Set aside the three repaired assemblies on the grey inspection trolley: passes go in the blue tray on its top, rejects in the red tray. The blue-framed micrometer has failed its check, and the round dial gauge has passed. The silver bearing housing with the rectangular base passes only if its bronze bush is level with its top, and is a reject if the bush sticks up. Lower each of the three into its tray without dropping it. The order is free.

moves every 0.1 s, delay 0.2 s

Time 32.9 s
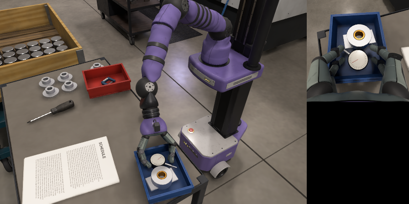C540 R505669373516575436403500475062t519459647i518538647m482546648r482455648e521575478

Rm500495499
hold
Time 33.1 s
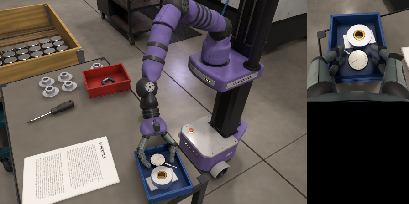C540 R505669373516575436403500475064t519459647i518539647m482543647r482458647e521575478

hold
R500484500m500499500
R500467500
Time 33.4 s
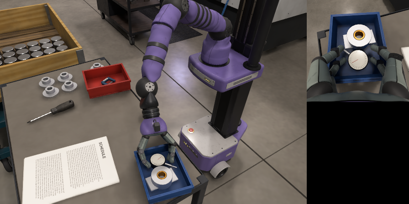C540 R505669373516575436403500475064t519459647i518539647m482540647r482460647e521575478

R500455502
R500450504
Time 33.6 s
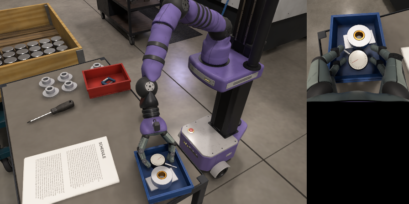C540 R505666373516575436403500475064t519459647i518539647m482540647r482461647e522574478

R497450512
R495454520
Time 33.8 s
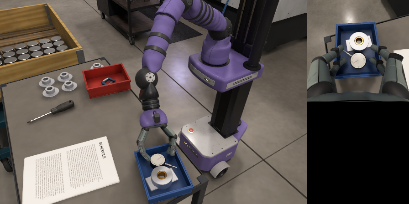C540 R505656374516575435403500475064t519459647i518539647m482540647r482461647e525568480

R493464523
R494474521
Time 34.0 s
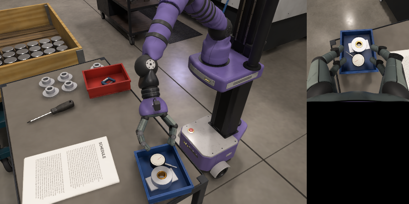C540 R505645376516575436403499475064t519459647i518539647m482540647r482461647e529562483

R497487513
hold
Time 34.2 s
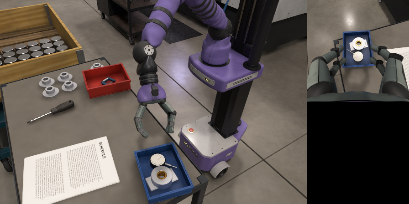C540 R503637381516575435403499476064t519459647i518539647m482540647r482461647e530556488

hold
hold
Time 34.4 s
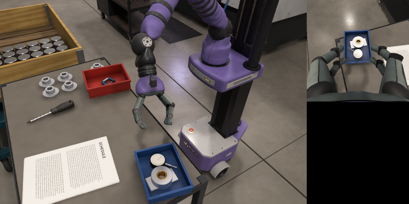C540 R502633384516575435403499476064t519459647i518539647m482540647r482461647e531554491

hold
hold
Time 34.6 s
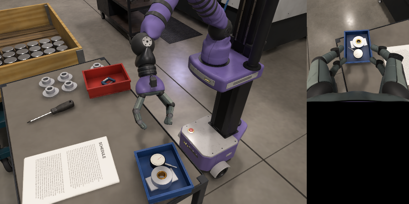C540 R503634384516575436403500475064t519459647i518539647m482540647r482461647e531554491

R500499500
hold
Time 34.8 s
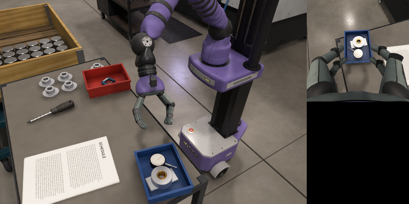C540 R503634384516575436403500475064t519459647i518539647m482540647r482461647e531554491

hold
hold
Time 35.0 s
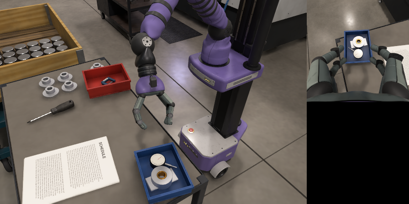C540 R503634384516575436403500475064t519459647i518539647m482540647r482461647e531554491

hold
hold
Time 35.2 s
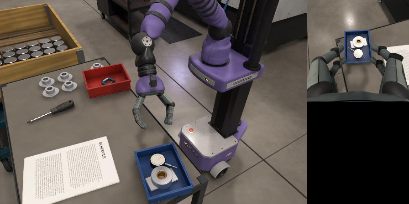C540 R503633384516575436403500475064t519459647i518539647m482540647r482461647e531554491

done
